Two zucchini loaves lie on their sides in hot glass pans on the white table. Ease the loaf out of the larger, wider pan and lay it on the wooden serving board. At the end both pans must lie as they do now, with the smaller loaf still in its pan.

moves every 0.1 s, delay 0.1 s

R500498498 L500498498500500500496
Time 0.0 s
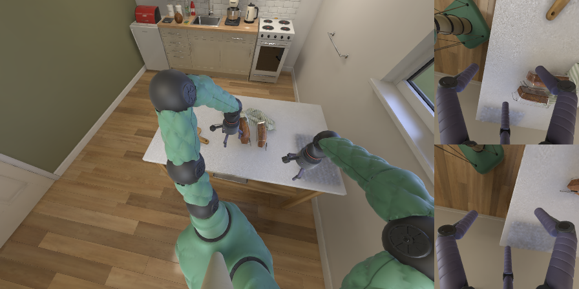C557 R595666317500600500443500583102e577566241 L516671366500600500443500582102e474553313

L503499502501500501500
L508502507502501503485
L518506517504502506500
L529511527505504510474
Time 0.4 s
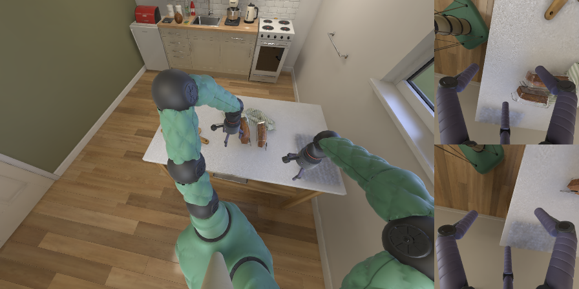C557 R595666317500600500443500582102e577566241 L518672367498600501444498583099e475554315

R500499499 L539514536507505513500
L544516541508506515488
L547516543510506516500
L547516543510506517485
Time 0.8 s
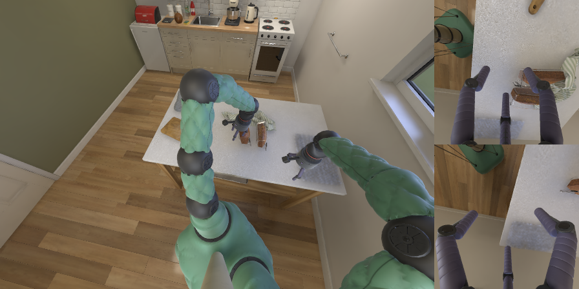C558 R595666317500600500443500582102e577566241 L528676378486599507449487585068e487560326

L548516543510506517500
L547516544510506516484
L548517545510506516500
L547517545510506516485
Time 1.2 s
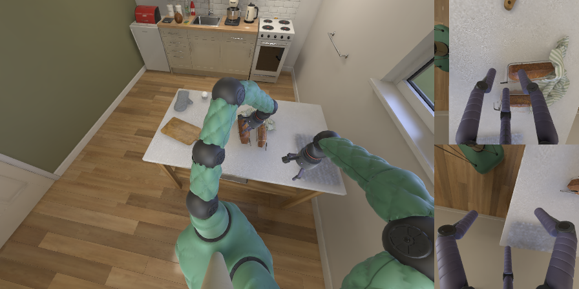C558 R594666317500600500443500582102e576566240 L546683394466592520460467586041e507573338

L547517544510506516500
L546516543510506516491
L539517539511506517500
L530520532511507518500
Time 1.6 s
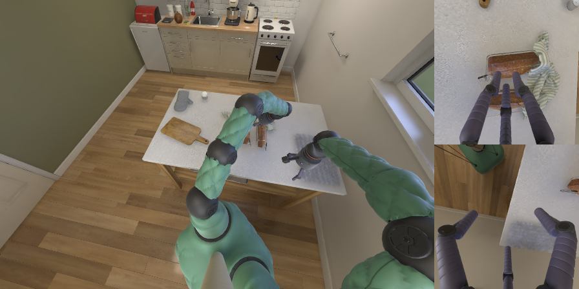C558 R594666317500600500443500582102e576566240 L561689410452582531473452584025e526592344

L516523524511507518500
L504525516511508519500
L495526511511508519500
L491526508511507519500
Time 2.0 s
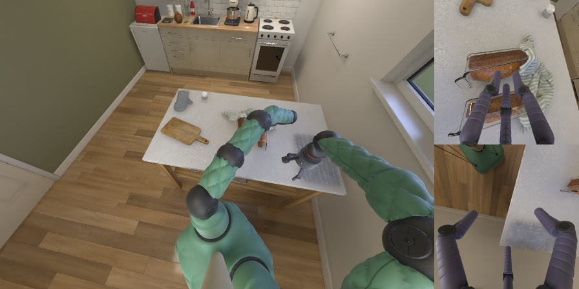C558 R594666317500600500443500582102e576566240 L567697418439566544491439579025e540613345

L491523506510506516500
L493517504508505513500
L495510502
L497504500503502504500
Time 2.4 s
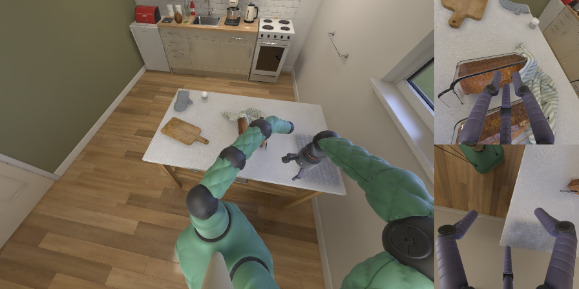C558 R594666317500600500443500582102e576566240 L565704420432551553506432573025e544626345

L498500499501501502500
hold
hold
hold
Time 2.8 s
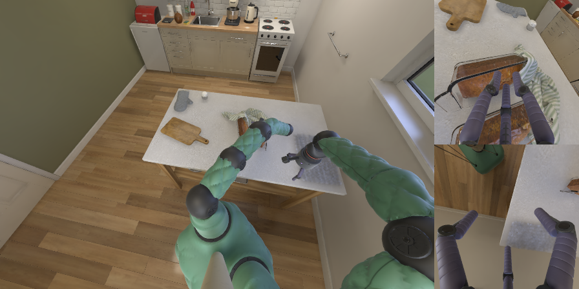C558 R594666317500600500443500582102e576566240 L564706421431547556510431571025e545629345

hold
hold
L499497498
L498496497
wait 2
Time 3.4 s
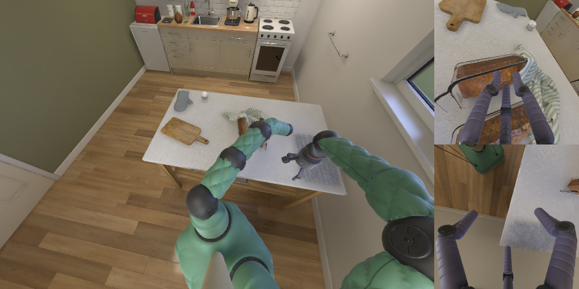C558 R594666317500600500443500582102e576566240 L564705421431547556510431571025e545629345

L499497498
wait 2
L497497498
L493498498
L486501502
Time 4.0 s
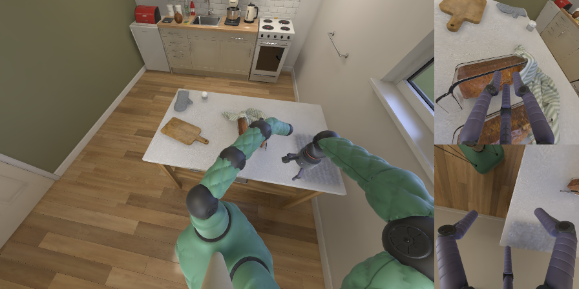C558 R594666317500600500443500582102e576566240 L563705420431547556511431571025e545628345

L481504506
L477509511
L476512515
L477512516
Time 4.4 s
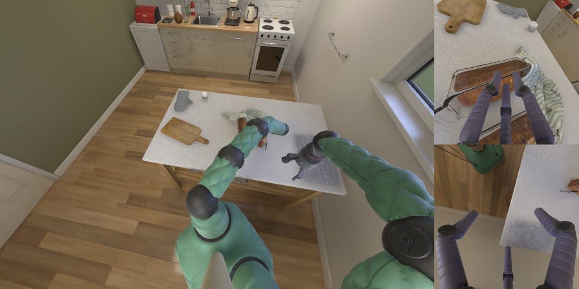C558 R594666317500600500443500582102e576566240 L557708423431547556510431571025e542627347

L480511514
L485508510
L490504505
L494501502
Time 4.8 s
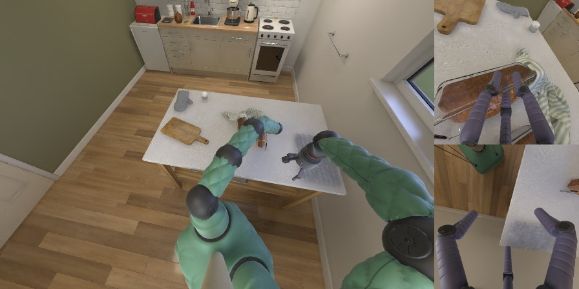C558 R594666317500600500443500582102e576566240 L551712428431547555510431571025e538630350

hold
hold
L500498498501501500475
hold
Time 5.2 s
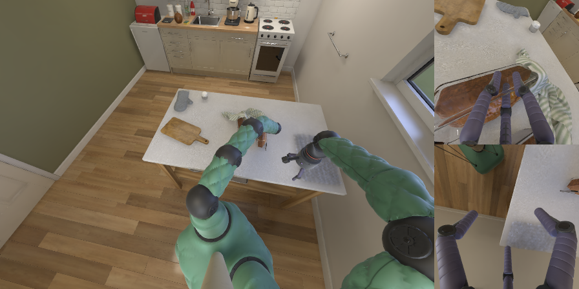C558 R594666317500600500443500582102e576566240 L550712429431547556510431571025e537630351

hold
hold
hold
hold
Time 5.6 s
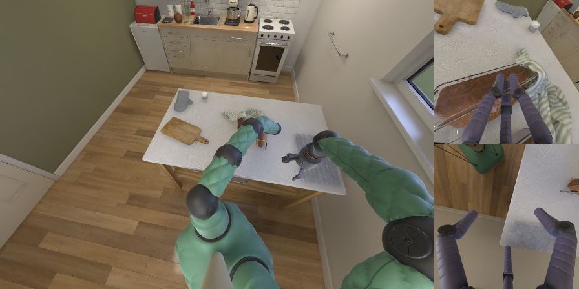C558 R594666317500600500443500582102e576566240 L551712429432547556511430571012e537630350

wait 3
L499496499
hold
L499495499
hold
hold
L497495498500499498500
L493494496500499495500
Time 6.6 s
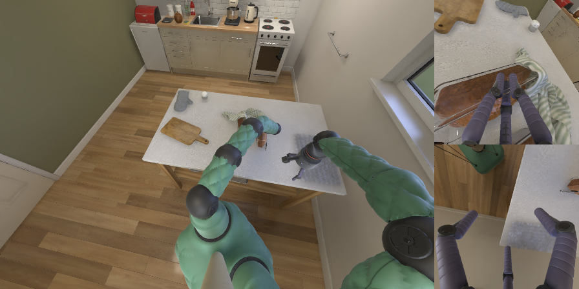C558 R594666317500600500443500582102e576566240 L550712429432547556511430571012e537630350

L487494493500500489500
L482494490500500485500
L478494487500500481500
L477496486500499480500
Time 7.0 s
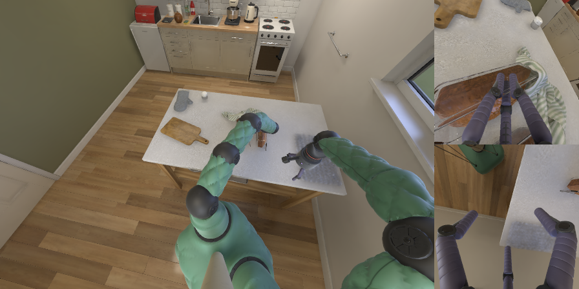C558 R594666316500600500443500582102e576565239 L547712427438554557503429571011e532621351

L477497486500499479500
L478499486500499479500
L477501486500499478500
L478502486500500478500
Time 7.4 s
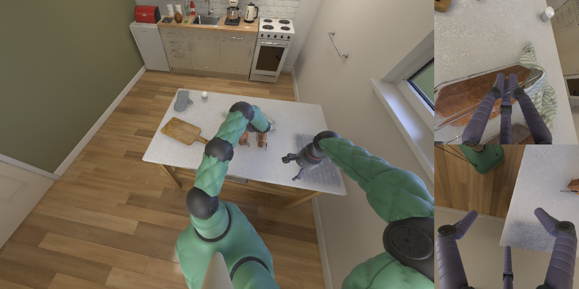C558 R594666316500600500443500582102e576565239 L540713424452567557486430570011e521607352

L478504486500500478500
L479505486500500478500
L479507485500500477500
L480509485500500477500e466486501
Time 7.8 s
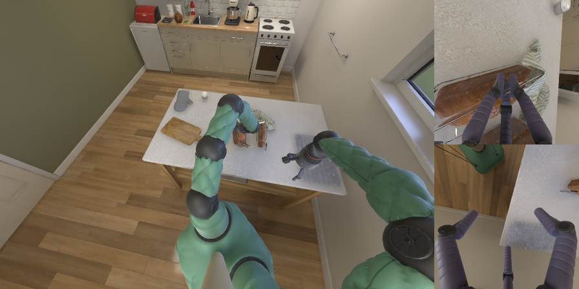C558 R594666317500600500443500582102e576566240 L533716421470576558470435570011e510598352

L481510485500500477500
L482512486500500478500
L483513487500500478500
L484514488500500478500
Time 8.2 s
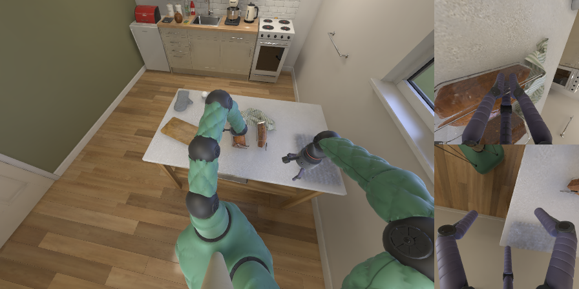C558 R594666317500600500443500582102e576566240 L526720417490581558454445569011e499594352

L486515490500501479500
L489513492500501482500
L493510494500501487500
L496506495500501491500e489512491
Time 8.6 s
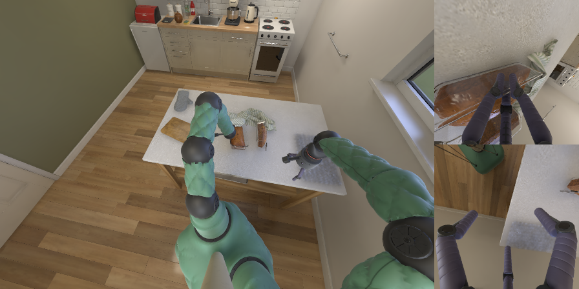C558 R595666317500600500443500582102e577566240 L522724415508581558443456569011e489597352

L498503496500501495500e494512488
L498502497500501497500e495512480
L498501499500500497500e497518476
L498502500500500497500e497522467
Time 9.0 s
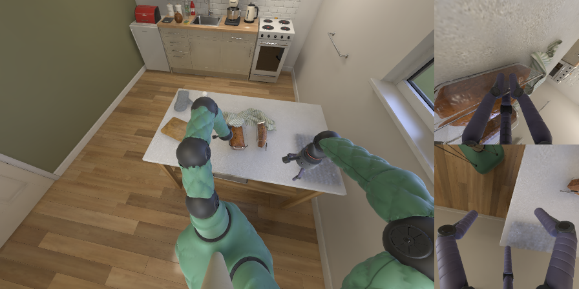C558 R595666317500600500443500582102e577566240 L521727415517579558438462569011e486600348

L498502498500500497500e498528460
L498502497500500497500e499531457
L498502496500500497500e499531456
L498501496500500497513e501529463
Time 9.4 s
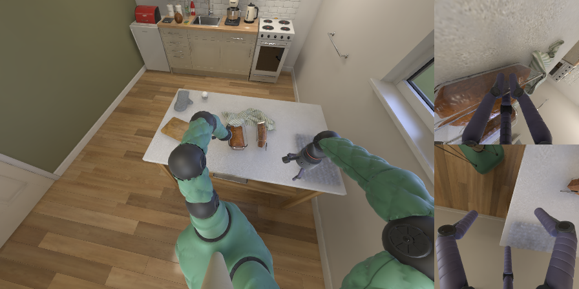C558 R595666317500600500443500582102e577566241 L520728415520579558437465569011e485608336

L498500496e501519477
Le501509490
hold
hold
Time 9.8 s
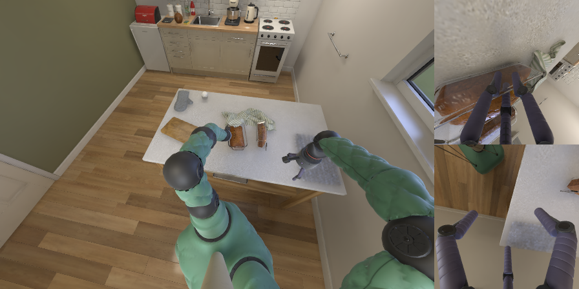C558 R595666317500600500443500582102e577566241 L520729415523578558436467569025e485615325

hold
L499497497
L498492494
L496485489
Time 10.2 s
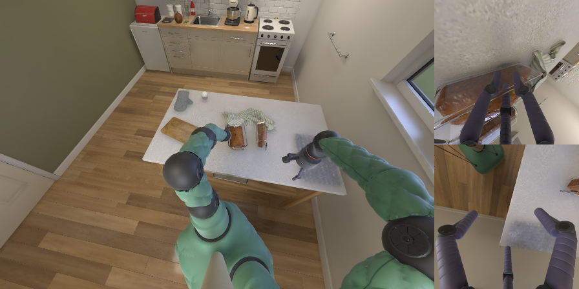C558 R595666317500600500443500582102e577566240 L520729414522578558436467569025e485615325

L493476482
L492469478501501501506
L494467478502502503500
L500471483503505507519
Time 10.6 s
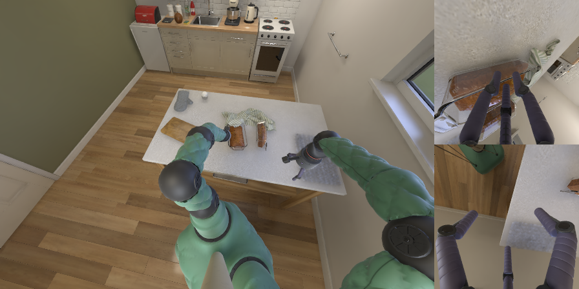C558 R595666317500600500443500582102e577566241 L518722409522578558436466569025e483609321

L507477491505507512500
L513483497506509516514
L516486501507510519500
L517488502508511520519
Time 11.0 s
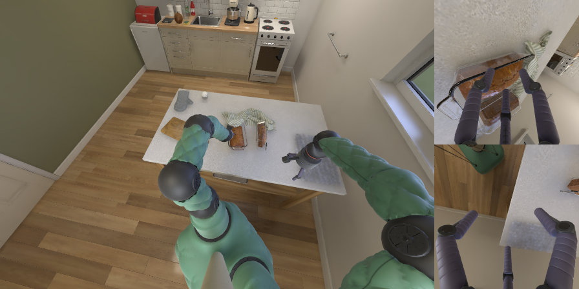C557 R595666317500600500443500582102e577566241 L520715407517577561447454572057e483597324

L518489503508511520500
L520492502508511520519
L521494504508510520500
L522497504508510520517
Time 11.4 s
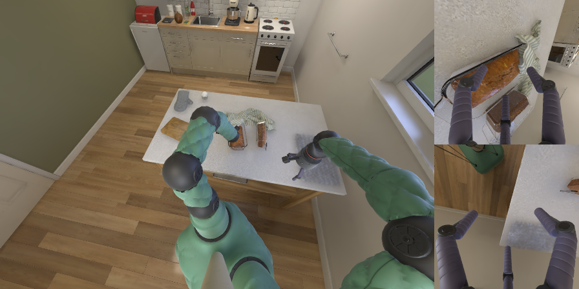C558 R595666317500600500443500582102e577566241 L526712408509575566466440572077e488594330

L522499505508510519500
L521500504507510517509
L516500502506508513500
L511499501505505509500
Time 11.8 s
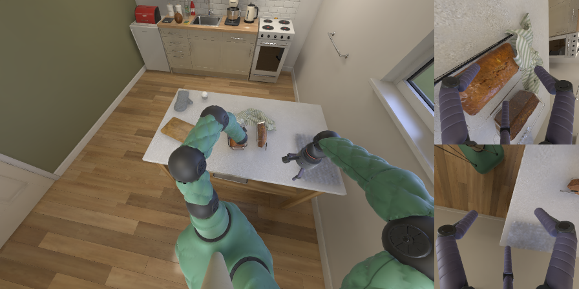C558 R594666317500600500443500582102e576566240 L534712410500569572492428569099e496597334

L506498500
hold
hold
hold
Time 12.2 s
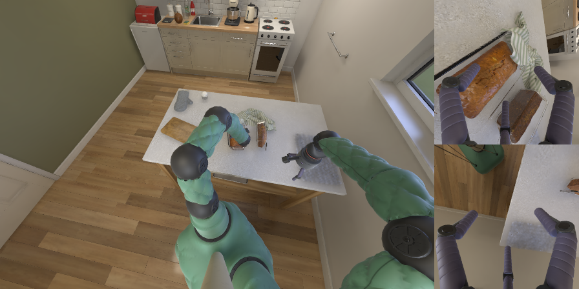C558 R594666317500600500443500582102e576566241 L536712411498567575498425567099e499598335

hold
hold
hold
L499500499
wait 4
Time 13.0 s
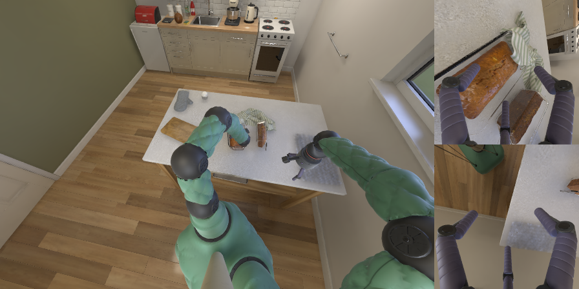C558 R594666317500600500443500582102e576566241 L536713411498567575498425567099e499599335

L500505503
L501512509500501500500
L501521515
L501525518
L501526516500501501500
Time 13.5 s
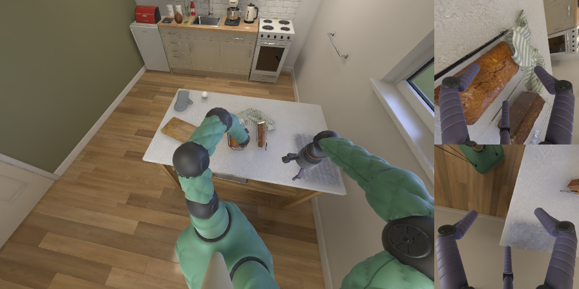C557 R594666317500600500443500582102e576566241 L536716414499567574499426567099e500602337

L500524511500501500496
L500521506
L500518502500500500480
L500516497
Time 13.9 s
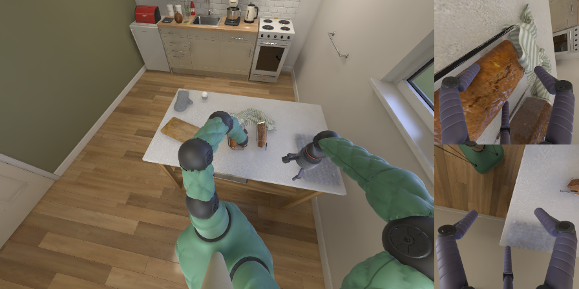C558 R594666317500600500443500582102e576566240 L536725419499567574499426567099e501611341

L499514494500500500473
L499512494
L498511494
hold
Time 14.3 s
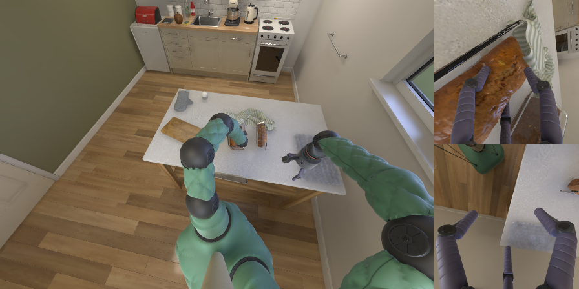C557 R594666318500600500443500582102e576566242 L537728419500567575499425567068e502614343

L498509496499500501507
L499506497
L499503499499500501522
L499499501
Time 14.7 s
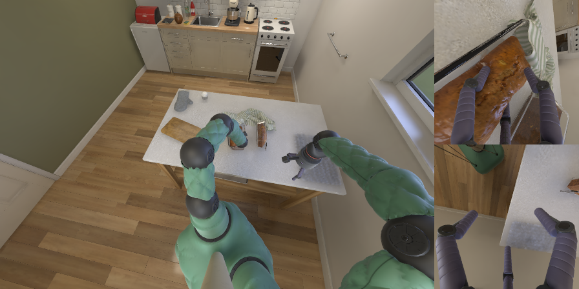C557 R595666318500600500443500582102e577566242 L537729418499567575499425567068e502614342

L499496502500500500521
L499494502
L499492501
L499493500
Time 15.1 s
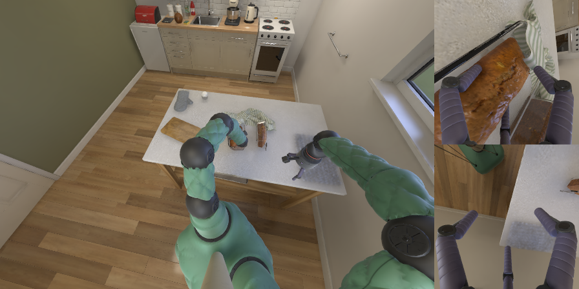C558 R594666317500600500443500582102e576566240 L537728419499567574499426567097e502613342

hold
L499501499
L500506499500500500491
L500510497
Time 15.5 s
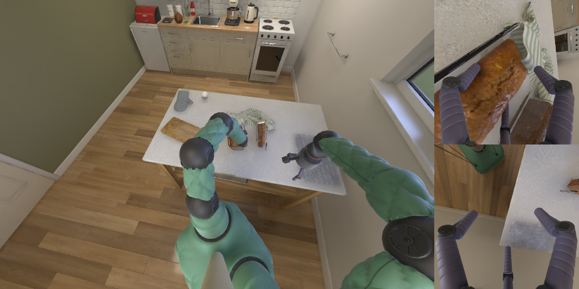C558 R594666317500600500443500582102e576566240 L536727419499567574499426567098e502613342

L500513496500500500475
L499513493
L499512491500500500462
L499509491
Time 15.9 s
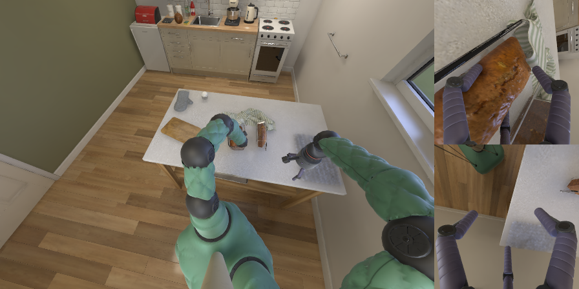C557 R594666317500600500443500582102e576566241 L537730419499567575499425567088e502615343

L499508492
L499509494
hold
hold
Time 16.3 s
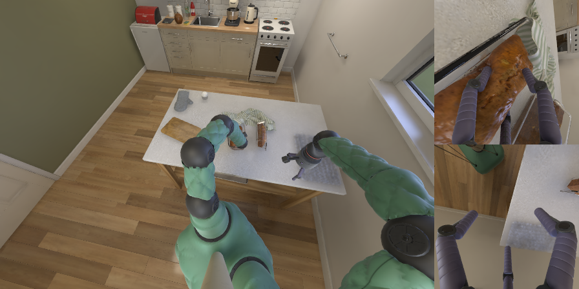C557 R595666318500600500443500582102e577566242 L537731418499566575499425566063e503616343

hold
L499506495499500501496
L499504495499500501504
L499501495
L498497496
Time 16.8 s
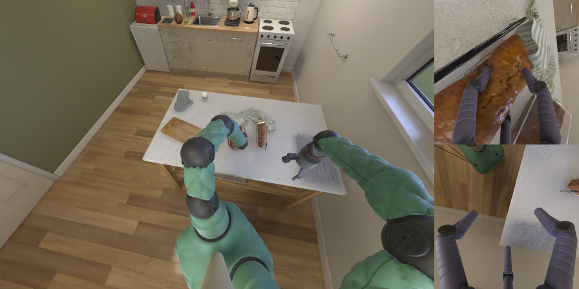C557 R595666318500600500443500582102e577566241 L537731417499566575499425566062e503616342

L498492496
L499488496499500500500
L499484497
L499480498
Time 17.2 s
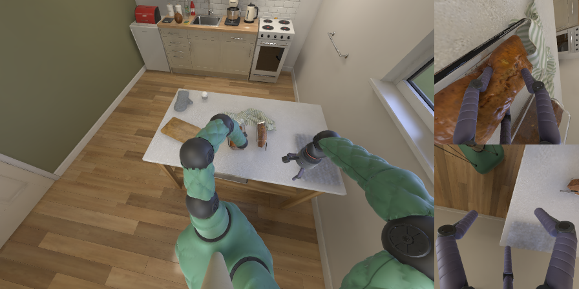C558 R594666317500600500443500582102e576566240 L536729416499567574499426567058e502613341

L500476499
L500473499
L500470499
L500467499
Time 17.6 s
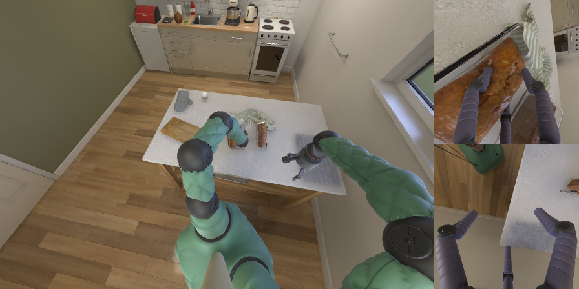C558 R594666317500600500443500582102e576566240 L536724415499567574499426567058e501608339

L500467499
hold
hold
hold
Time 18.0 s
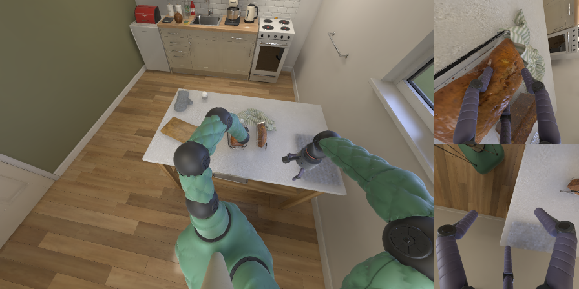C558 R594666317500600500443500582102e576566240 L536715416499567574499426567058e499602337

hold
L500498498
hold
hold
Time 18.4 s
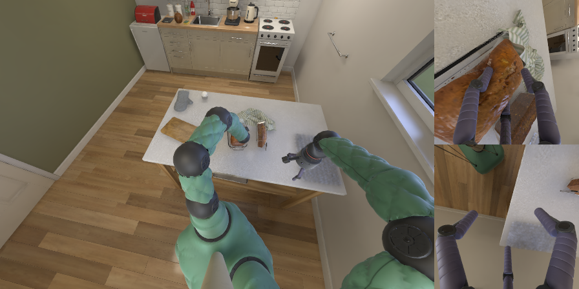C558 R594666317500600500443500582102e576566240 L536714416499567574499426567058e499601337

hold
hold
L499484499
L498471499
L499457499
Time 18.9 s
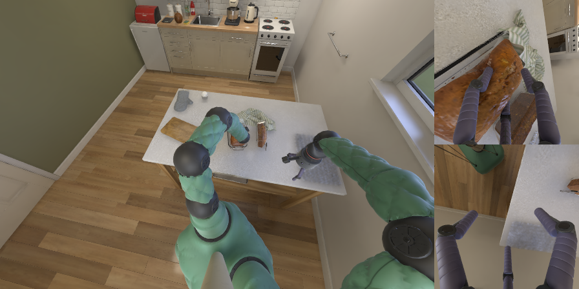C558 R594666317500600500443500582102e576566240 L536714416499567574499426567058e499601337

L499453497
L499459497
L499469498
L500482498
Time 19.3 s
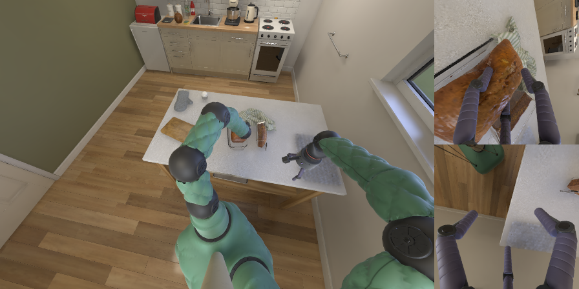C558 R594666317500600500443500582102e576566240 L536701416499567574499426567058e496592333

hold
L500494498
hold
hold
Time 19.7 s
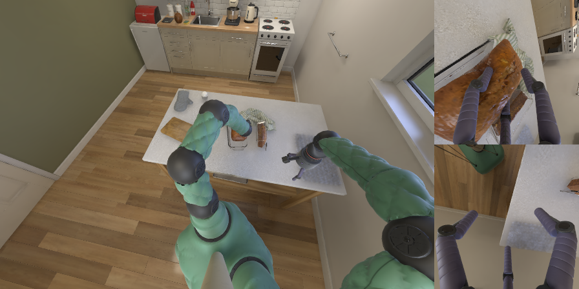C558 R594666317500600500443500582102e576566240 L536697416499567574499426567058e495589332

hold
hold
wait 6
L492496499500498500500
L482496501500495500500
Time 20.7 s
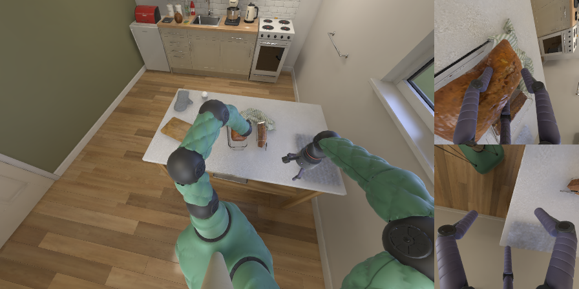C558 R594666317500600500443500582102e576566240 L536697416499567574499426567058e495589332

L465496505500491500500
L451496508500487500507
L439496510501484500500
L434497510501483500500
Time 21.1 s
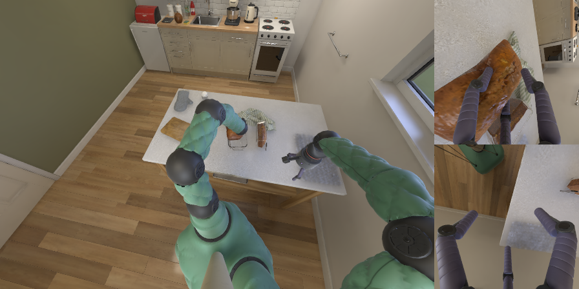C558 R594666317500600500443500582102e576566240 L525697418491567573492426567058e492588332

L432496510501482500500
L431496510500482501500
L432496510500482501500
L432496510500482501500
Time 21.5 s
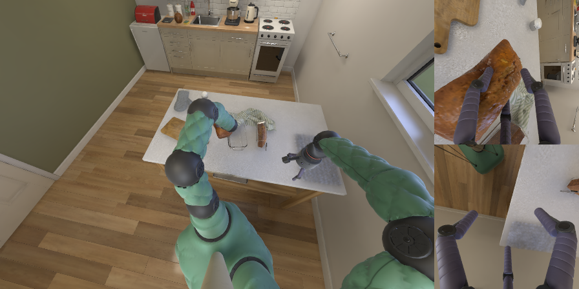C558 R595666317500600500443500582102e577566240 L502697423477567571479426564056e487588333

L432498510500482500500
L432499510500482500500
L433503510501482500500
L434507510500482500500
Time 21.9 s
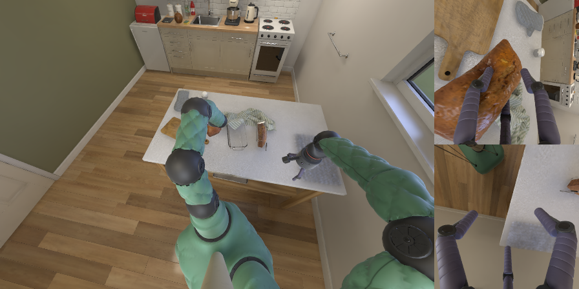C558 R595666317500600500443500582102e577566240 L483698426465567565468426559056e481589335

L434510510501482501500
L434511510500483501500
L434511509500483501500
L434511509500483500500
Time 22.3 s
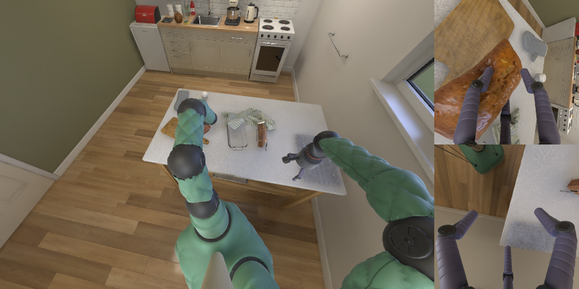C558 R595666317500600500443500582102e577566240 L458703431451567555455426550056e476594340

L435511509501482500500
L435512509501483500500
L438512509501483500500
L442512508500485500500
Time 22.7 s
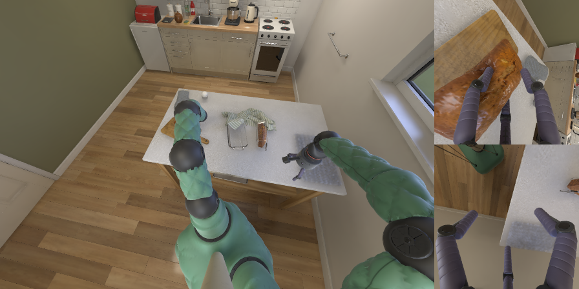C558 R595666317500600500443500582102e577566240 L436708435441567544446426540056e470602346

L454513506500488501500
L468515503501492501500
L483517500501495501500
L494518499
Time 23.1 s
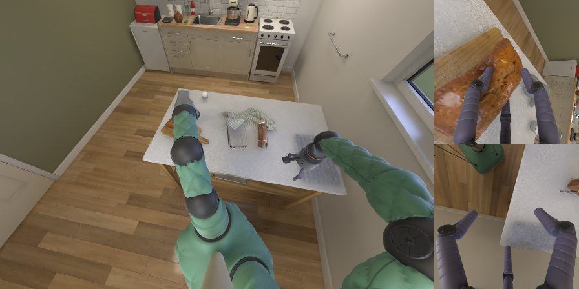C558 R595666316500600500443500582102e577566239 L422714437435567536441426533056e466611351

L499518498
L500517498
L500513498
L500509498
